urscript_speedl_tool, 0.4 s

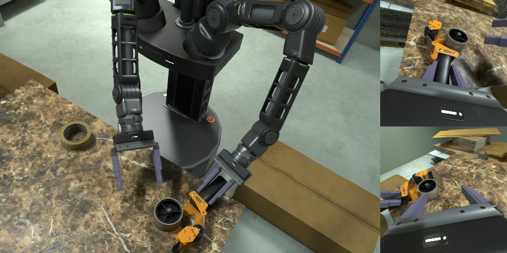R -47 832 462, 23 51 -83, -94 -11 -33, 104. L 157 898 468, -59 63 -50, -69 -7 72, 40. Camera 930, 9 77 63, 99 -12 0

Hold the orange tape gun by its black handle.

speedl(in_tool([0.000, 0.000, 0.000, 0.00, 0.00, 0.00]), a=5) # right
rq_move(14) # right
speedl(in_tool([0.017, 0.073, 0.029, 0.00, 0.00, 0.00]), a=5) # left
rq_move(254) # left
